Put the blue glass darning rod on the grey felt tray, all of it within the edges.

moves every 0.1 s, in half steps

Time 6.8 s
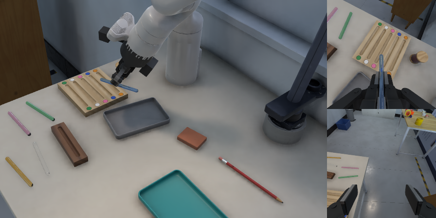C541 R420607493438560450432489572085e507498499 L475651449458587528540490591007e553529388

L541510454504466498500
L539514456504466498500
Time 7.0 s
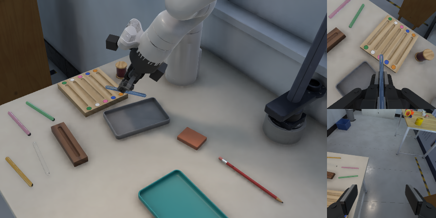C541 R420607493438560450432489572085e507498499 L479652444456586524527487595007e558526392

L537524458504468496500
L532534461504468496500
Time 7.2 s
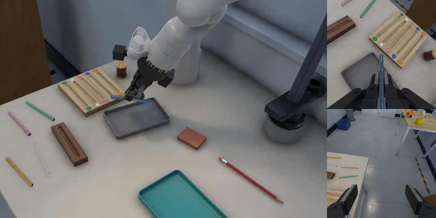C541 R420607493438560450432489572085e507498499 L484655438454587519512485598007e563525396

L523540472504474498500
L516544484502484498500
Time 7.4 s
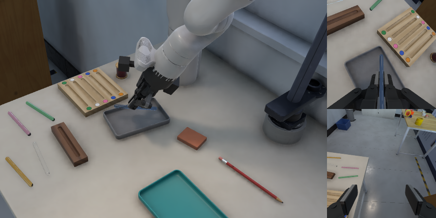C541 R420607493438560450432489572085e507498499 L487660435453587517503483598007e565526401

L509540493
L504532498500498500500
